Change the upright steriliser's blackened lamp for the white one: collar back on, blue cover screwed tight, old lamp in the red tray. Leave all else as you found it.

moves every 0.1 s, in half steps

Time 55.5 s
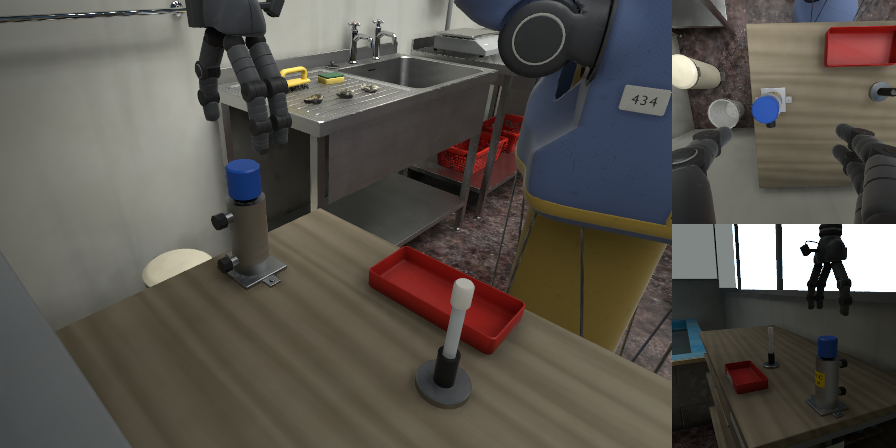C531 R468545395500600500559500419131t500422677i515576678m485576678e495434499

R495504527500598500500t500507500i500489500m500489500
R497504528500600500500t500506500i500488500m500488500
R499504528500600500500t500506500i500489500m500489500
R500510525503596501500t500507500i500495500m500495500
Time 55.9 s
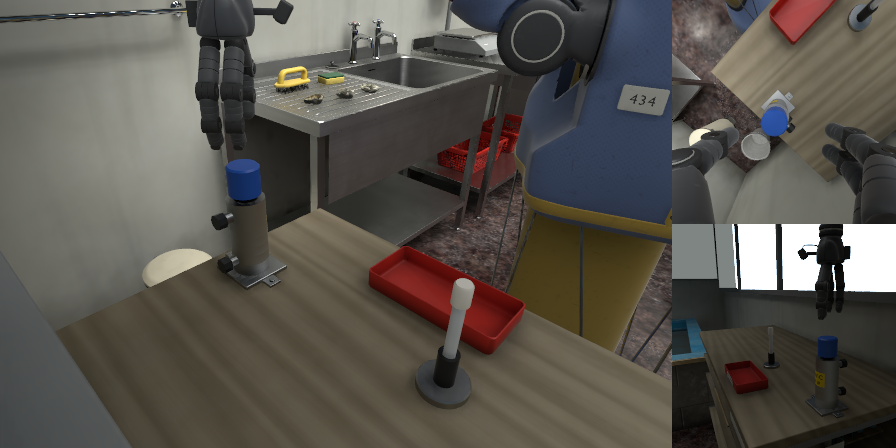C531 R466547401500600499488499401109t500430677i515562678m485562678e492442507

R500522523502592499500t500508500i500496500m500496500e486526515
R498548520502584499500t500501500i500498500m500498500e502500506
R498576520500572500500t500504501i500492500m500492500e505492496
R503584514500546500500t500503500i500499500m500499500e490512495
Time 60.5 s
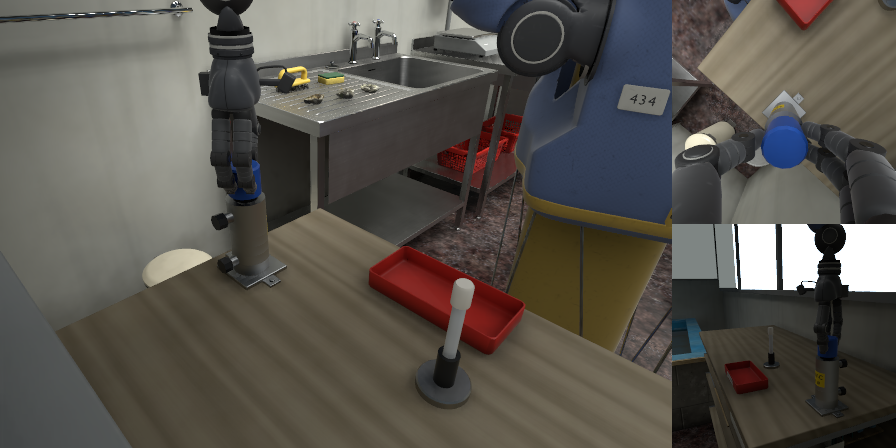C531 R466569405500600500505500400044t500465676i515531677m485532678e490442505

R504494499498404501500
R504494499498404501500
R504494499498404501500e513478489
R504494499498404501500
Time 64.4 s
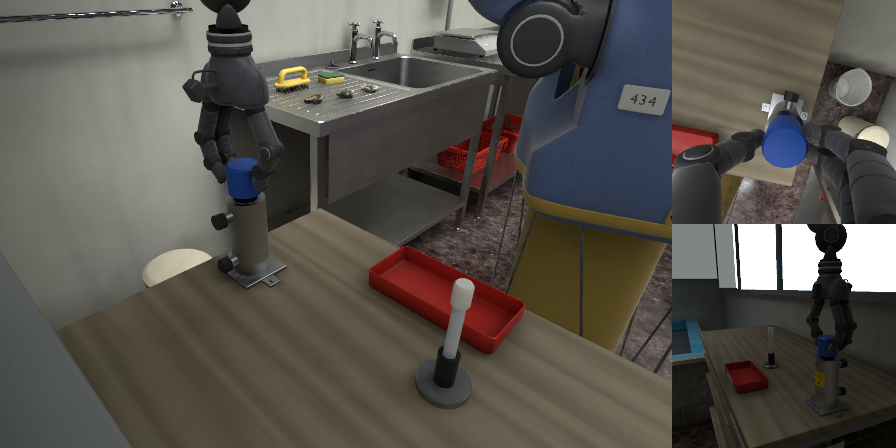C531 R466569404500600500418500558047t500464676i515533678m485534678e506420490

R507498502500530500500t500497500i500502500m500502500e455554541
R505496502500554500500t500496500i500503500m500503500e456556538
R504498501502576499500t500495500i500507500m500506500
R504496499502592499500
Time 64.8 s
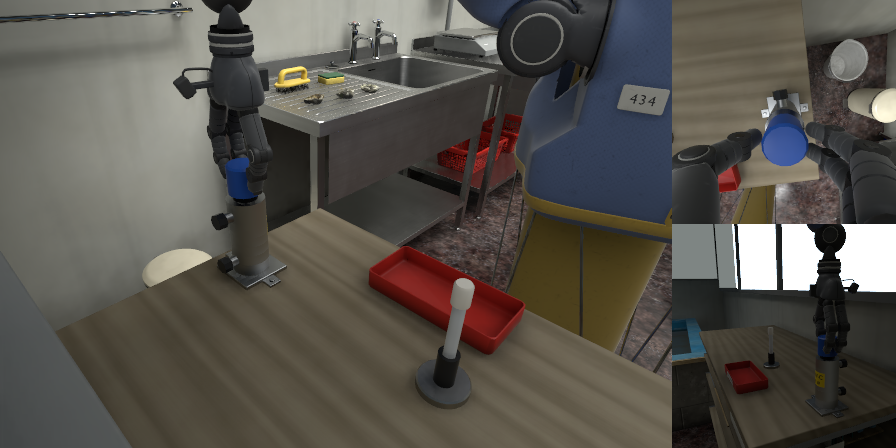C531 R466569405500600500452500588057t500459676i515539678m485539678e499429497

R504496499500596500500i500504500
R503496501500598500500
R503498503500598500500
R503498501502598499500
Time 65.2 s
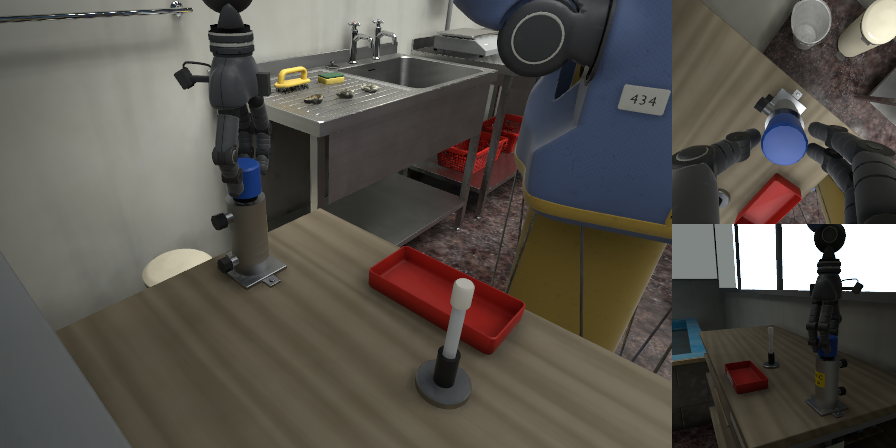C531 R466569405500600500523500597060t500458676i515541678m485541678e495435502

R502496499502598499500
R502496499500598500500
R504496501500596500500
R505498502502598499500e484524508
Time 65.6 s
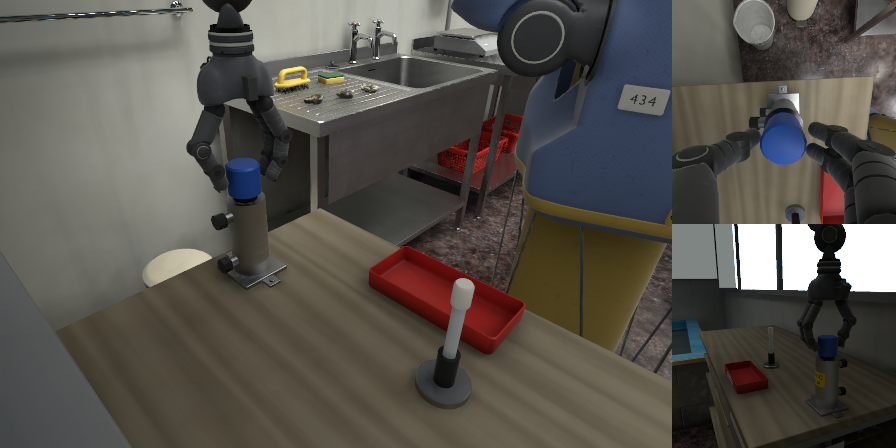C531 R466569405500600500582500557060t500458676i515541678m485541678e491441505

R503496501502598499500
R502496499500596500500
R503498501500592500500e496508499
R503498501502588499500
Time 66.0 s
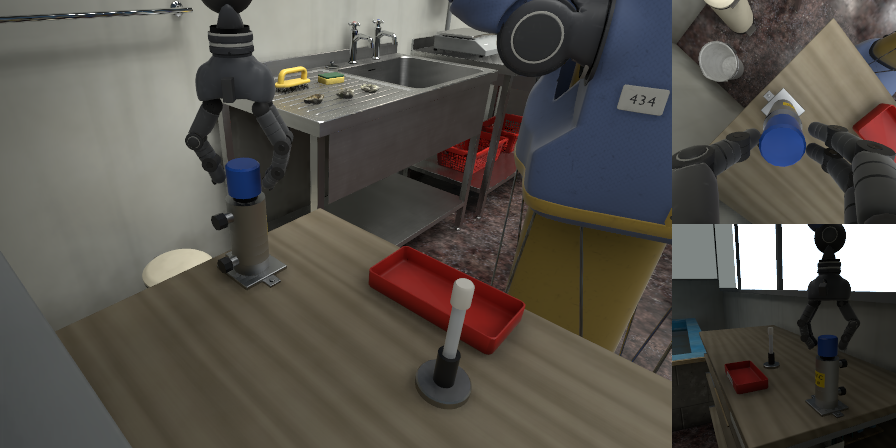C531 R466569405500600500599500489060t500458676i515541678m485541678e489444506

R504496501502590499500
R502496499500596500500
R501498502500598500500
R503496501500598500500e486524507
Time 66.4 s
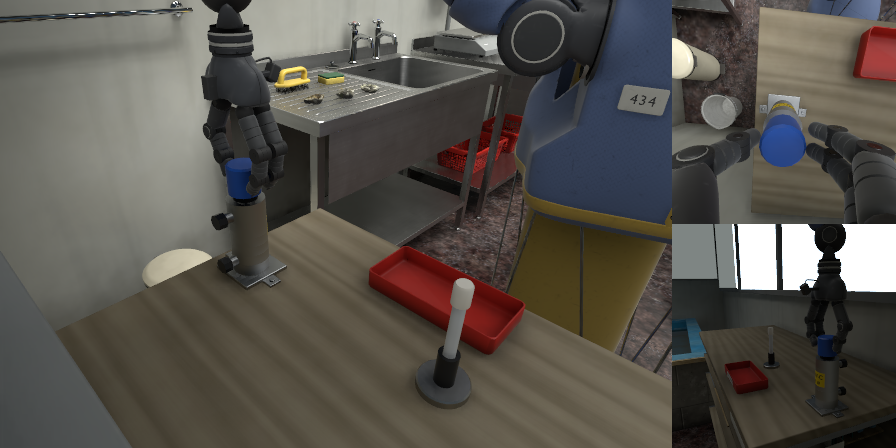C531 R466569405500600500568500427060t500458676i515541678m485541678e487449507

R504496501500598500500
R504496501502596499500
R503498501502598499500
R502496499500598500500
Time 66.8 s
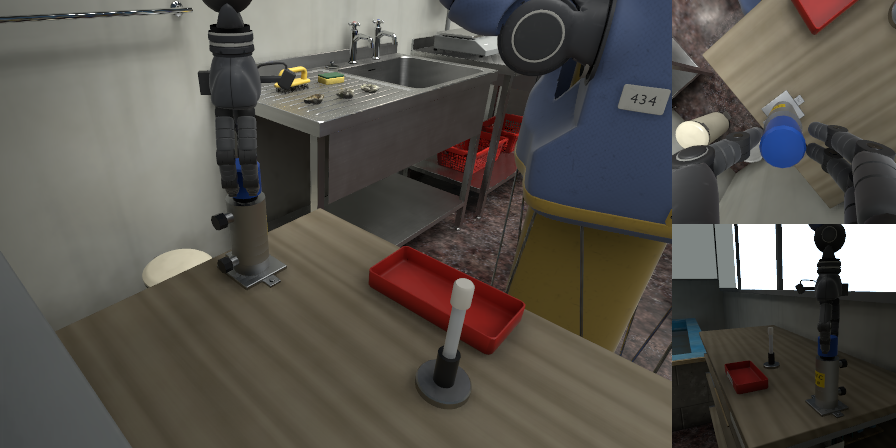C531 R466569404500600500501500400060t500458676i515541678m485541678e484453508

R503496501500596500500
R503496501500582500500e503496497
R504498501500564500500e514472491
R504496501500540500500
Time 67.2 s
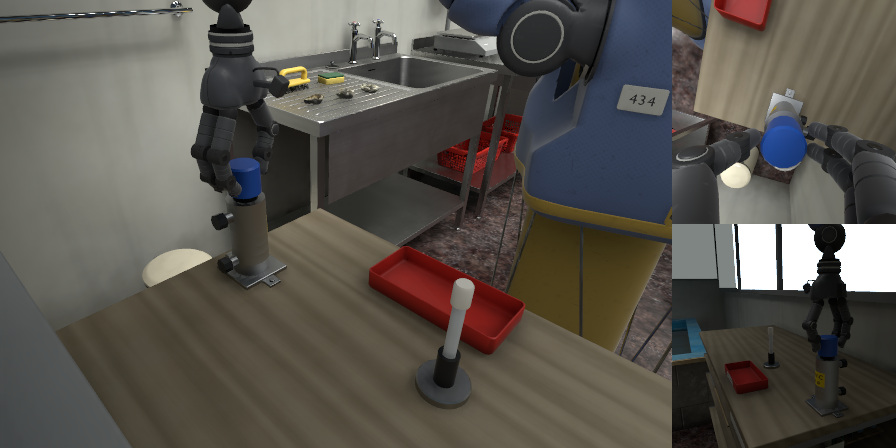C531 R466569405500600500448500415060t500458676i515541678m485541678e485452508

hold
hold
hold
hold
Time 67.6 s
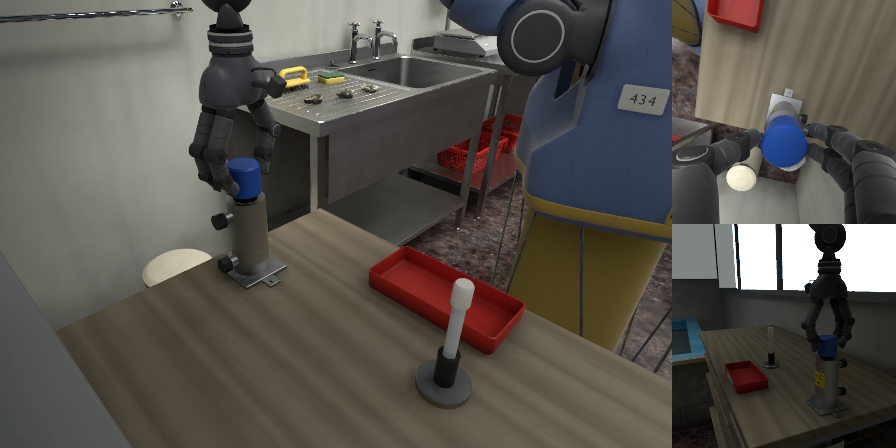C531 R466569405500600500445500416060t500458676i515541678m485541678e485452508

hold
Rt500506500i500494500m500494500
R501498502500498500500t500512500i500488500m500488500
R501500502500496500500t500507500i500493500m500493500
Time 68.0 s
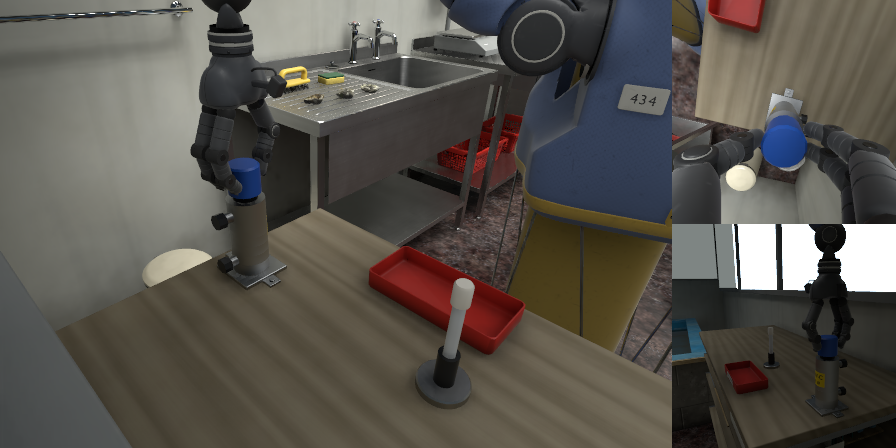C531 R466569405500600500446500416047t500464677i515533678m485534678e485452508

R503498501500496500500t500504499i500498499m500497499
R502498499500494500500t500512497i500494498m500494498
R502498499500488500500t500520494i500487496m500487496
R502496499498468501500t500521493i500486496m500486496
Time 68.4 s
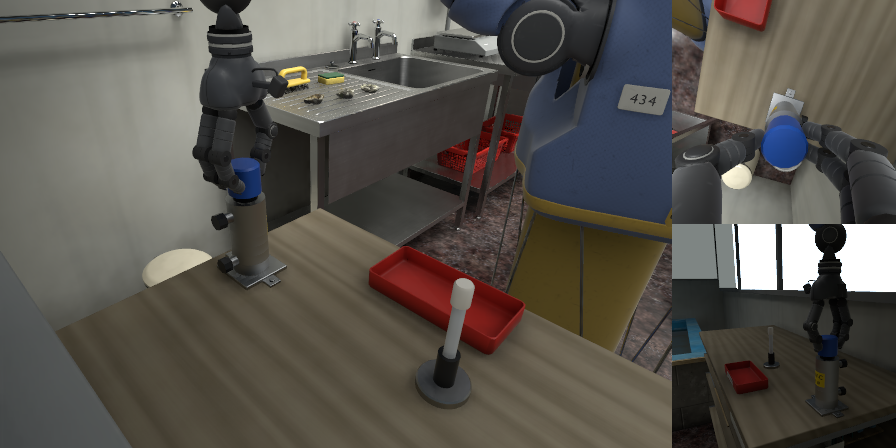C531 R466569405500600500453500412044t500465676i515532677m485532677e485452508

R502496499498446501500t500524492i500483496m500483495e508488497
R502496499499424503500m500483496
R502496499499408503500
R502496499500402500500i500484496
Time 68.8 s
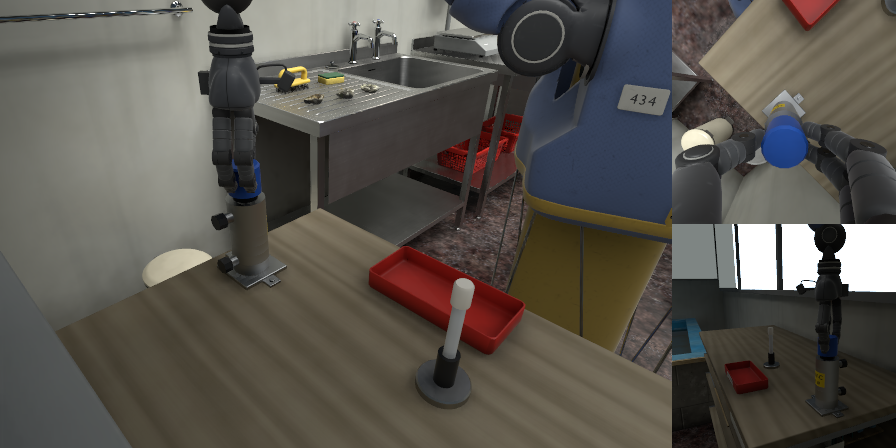C531 R466569405500600500509500400043t500466676i515531677m485532678e487448507

R502496499500402500500
R503496497498402501500e512478492
R504496499498402501500
R504496499498402501500
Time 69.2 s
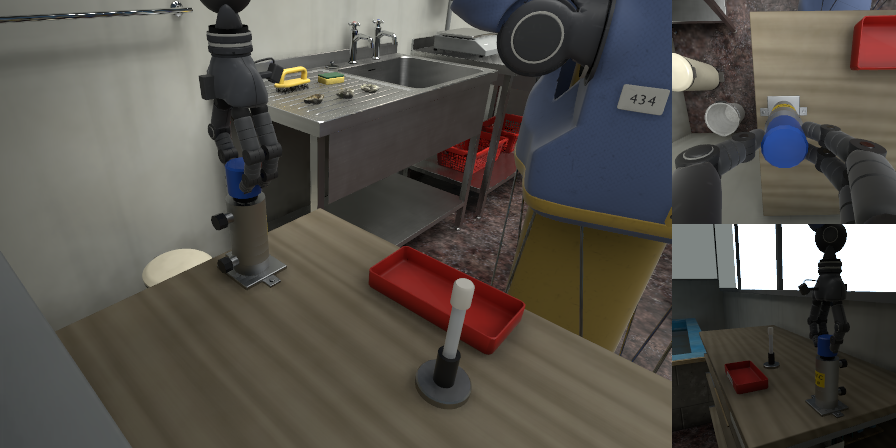C531 R466569405500600500573500432043t500466676i515531677m485531678e490442505

R504496499498402501500
R506496498498402501500e513478487
R506496498498400501500
R506496498498400501500
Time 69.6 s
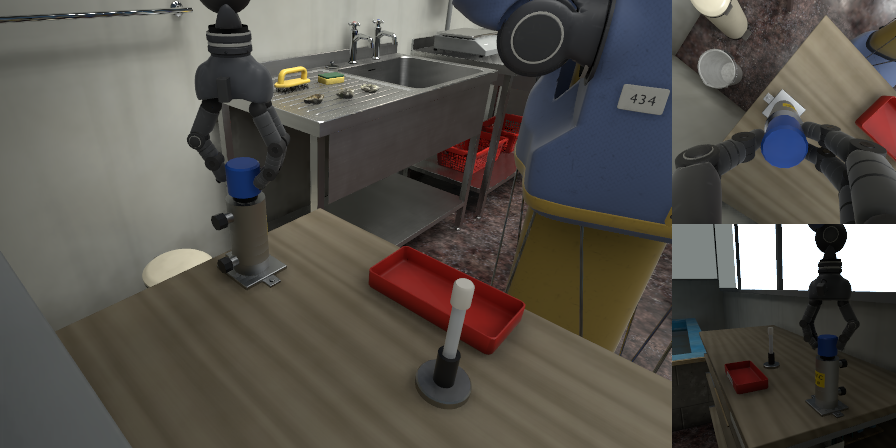C531 R466569405500600500600500498043t500465676i515531677m485531678e494437502

R506496498498402501500
R506496498498402501500e515478482
R506496498500402500500
R508496497500402500500
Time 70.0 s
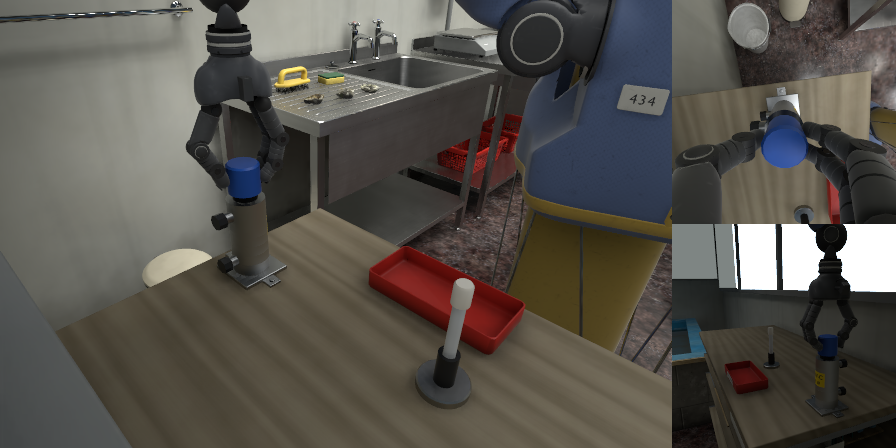C531 R466569405500600501576499565043t500466676i515531677m485531678e498431498

R508496497498402501500
R506496500498402501500
R506496500498402501500e515478482
R508496499497402499500
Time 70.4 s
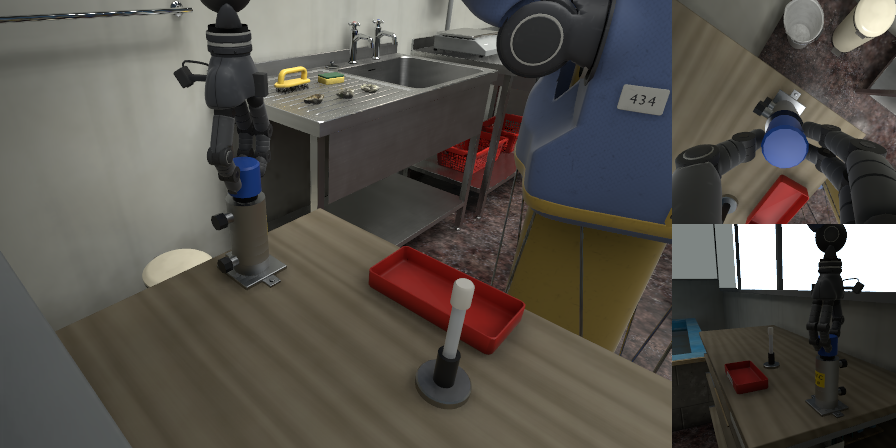C531 R466568404500600500514500599043t500466676i515532677m485532678e502425494

R508498499497400499500
R506498500498402501500
R507496502498402501500e517480477
R506498500498402501500
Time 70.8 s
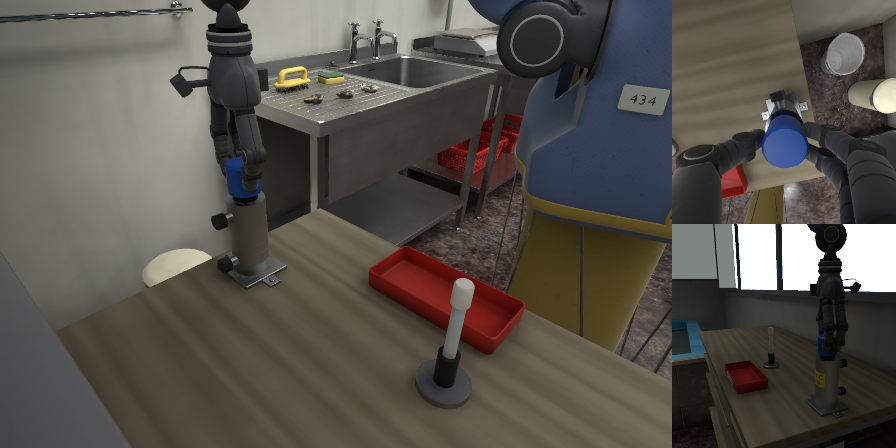C531 R466568404500600501444499583043t500466676i515532677m485532678e506420490

R506498500497404499500
R504498501497420499500e490510508
R504498501497440499500e468534530
R503498503499466498500e471532527
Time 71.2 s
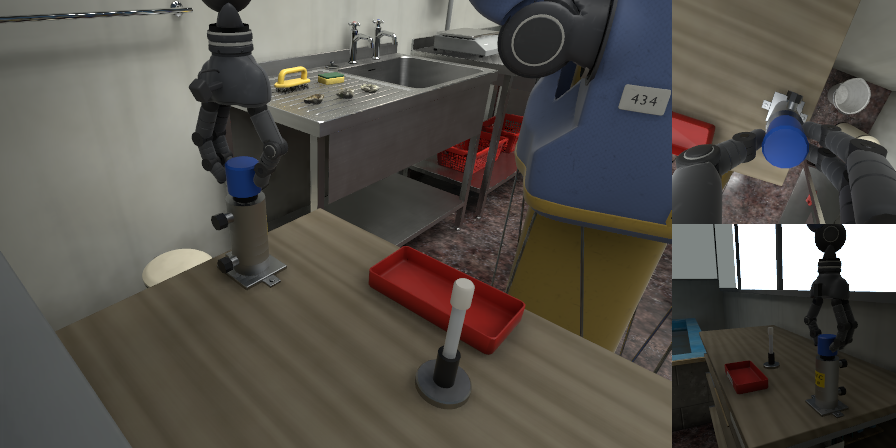C531 R466568404500600500410500544043t500466676i515532677m485532678e506420490

R504498501500488500500
hold
hold
R503496501500500500500
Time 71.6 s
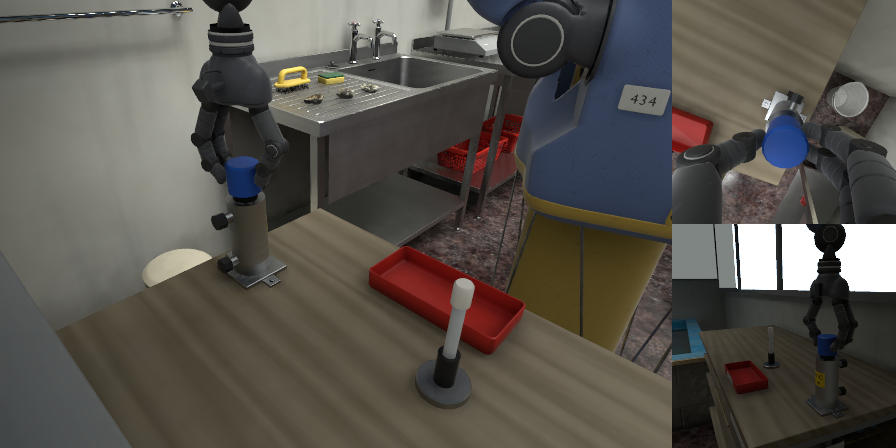C531 R466568404499600501409499542043t500466676i515532677m485532678e505421491

hold
hold
hold
R503498501499502498500t500519495i500486497m500485496e485516512
Rt500508498i500494499m500494499e477526519
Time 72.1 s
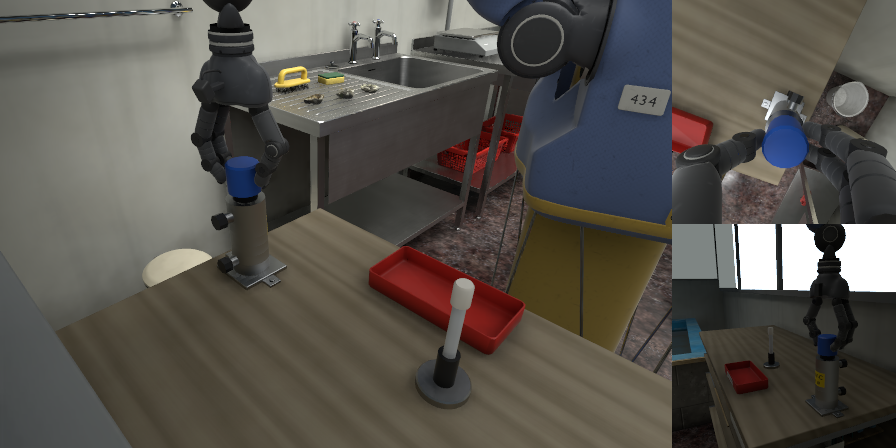C531 R466568404499600501409499542043t500466676i515532677m485532678e504422492

R503498501499504498500t500499500i500501500m500501500e476530521
R504498501499512498500t500499500i500502500m500502500e477530519
R504498501500532500500t500498500i500503500m500503500
R503498501500554500500t500497500i500504500m500504500
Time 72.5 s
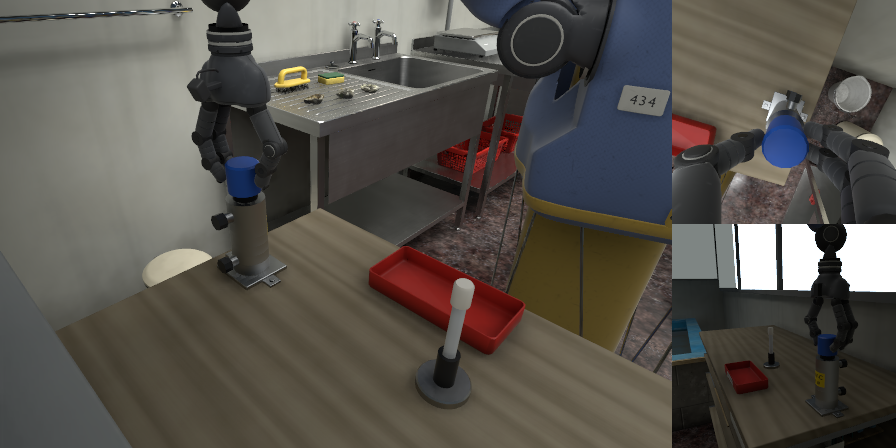C531 R466568404500600500415500553048t500464676i515535678m485535678e501427496

R503496501500574500500t500494500i500506500m500506500
R503496501500590500500
R504496501500596500500
R503498501502598499500
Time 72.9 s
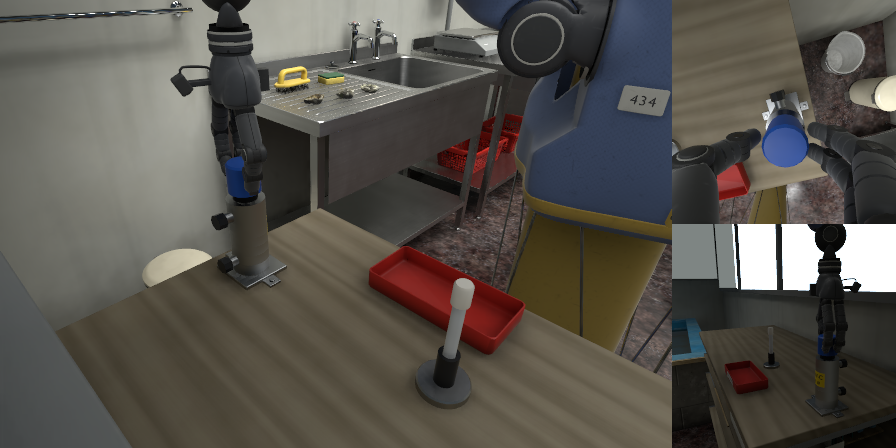C531 R466568404500600500463500593059t500458676i515540678m485540678e497432500

R503498501502598499500
R502496499500598500500
R503496501500598500500
R503496503502598499500
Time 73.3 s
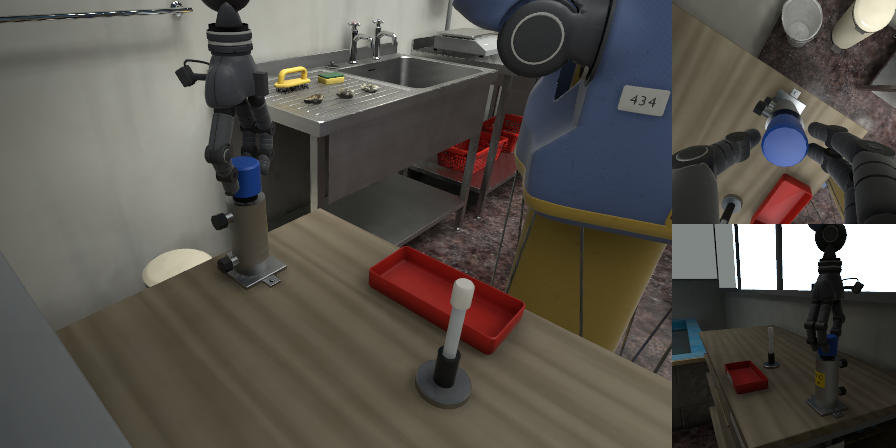C531 R466568405500600500535500594060t500458676i515540678m485540678e493438503

R504498501502596499500
R504498499500598500500
R503496501500598500500
R503496501502596499500e492510501
